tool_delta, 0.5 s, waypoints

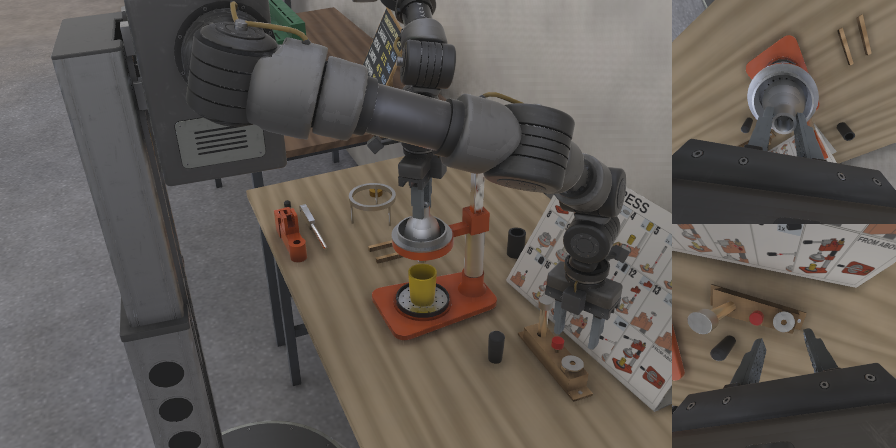R 362 854 927, 0 100 0, 74 0 -67, 52. L 118 723 1155, 2 100 0, 44 -1 90, 28. Base. Camera 973, -4 54 84, 100 6 0

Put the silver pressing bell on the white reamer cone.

R500500500 L500500516500500500472 B500500500
